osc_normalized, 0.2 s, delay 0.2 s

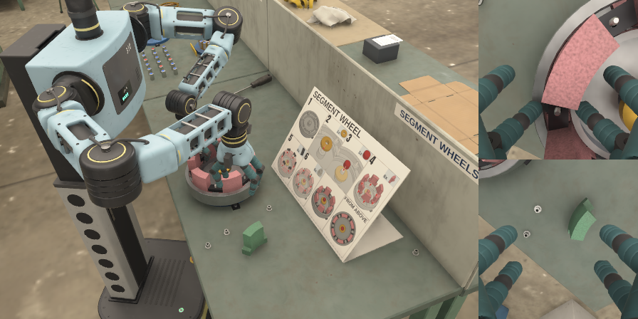R 430 -174 204, 0 0 -100, 97 -22 0, 69, tips 19 -42 131, 19 43 131, -19 42 131, -19 -43 131. L 272 84 85, 13 23 -97, 85 -53 -1, 75, tips 19 46 132, 19 -45 131, -19 -23 131, -19 24 131. Base. Camera 591 -900 919, -16 74 -65, 99 15 -7

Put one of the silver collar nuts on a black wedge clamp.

[0.000, 0.000, 0.000, 0.000, 0.000, 0.000, -0.23, 0.000, 0.000, 0.000, 0.000, 0.000, 0.000, 0.000, 0.000, 0.000, 0.000, 0.000, 0.000, 0.035, -0.009, 0.150, 0.009, -0.002, 0.083, -0.21, 0.000, -0.008, 0.003, 0.000, 0.007, 0.000, 0.000, 0.034, 0.005, 0.000, 0.000, 0.000, 0.000, 0.000, 0.000]
